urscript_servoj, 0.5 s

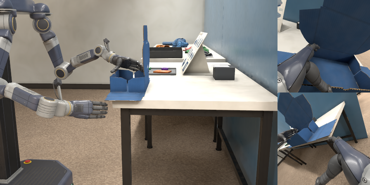R joints 75 34 -64 57 109 -78 -23, 472 -267 748, -10 94 -31, 99 10 -1, 96, tips 15 -36 106, 21 130 107, 4 130 108, -13 131 104, -31 125 83. L joints 29 24 -41 93 31 -46 48, 606 67 857, 31 -76 -58, -94 -32 -9, 96, tips 15 36 106, 21 -129 107, 4 -130 109, -12 -131 105, -30 -123 86. Torso joints 490. Base. Camera 853 -1531 1090, -12 97 -21, 99 12 -1
servoj([1.3083, 0.5939, -1.1210, 1.0010, 1.9023, -1.3627, -0.3953]) # right
rq_move(0) # right
set_thumb([0.015, -0.036, 0.106]) # right
set_index([0.021, 0.130, 0.107]) # right
set_middle([0.004, 0.130, 0.108]) # right
set_ring([-0.013, 0.131, 0.104]) # right
set_little([-0.031, 0.125, 0.083]) # right
servoj([0.5028, 0.4197, -0.7078, 1.6231, 0.5424, -0.8072, 0.8377]) # left
rq_move(0) # left
set_thumb([0.015, 0.036, 0.106]) # left
set_index([0.021, -0.129, 0.107]) # left
set_middle([0.004, -0.130, 0.109]) # left
set_ring([-0.012, -0.131, 0.105]) # left
set_little([-0.030, -0.123, 0.086]) # left
set_torso([0.490])
set_base([0.000, 0.000, 0.0000])

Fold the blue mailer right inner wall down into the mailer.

servoj([1.2640, 0.6844, -1.1065, 1.0584, 1.9120, -1.3693, -0.3270]) # right
set_thumb([0.015, -0.037, 0.106]) # right
servoj([0.5018, 0.4227, -0.7078, 1.6107, 0.5535, -0.8089, 0.8385]) # left
set_thumb([0.014, 0.036, 0.106]) # left
set_index([0.021, -0.129, 0.108]) # left
set_ring([-0.017, -0.133, 0.103]) # left
set_little([-0.030, -0.124, 0.083]) # left
set_base([0.000, 0.000, 0.0001])
